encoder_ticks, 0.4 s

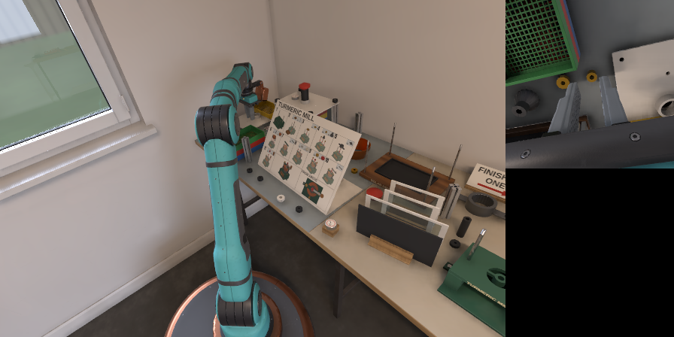R joints -54 21 77 0 82 48, 541 652 118, 0 0 -100, -9 100 0, 24. Base. Camera -16 -495 754, 33 73 -60, 85 -51 -15
1439,2288,2925,2050,2975,2597,24,0,0,2048

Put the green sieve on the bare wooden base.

1432,2143,3107,2050,2939,2597,24,0,0,2048
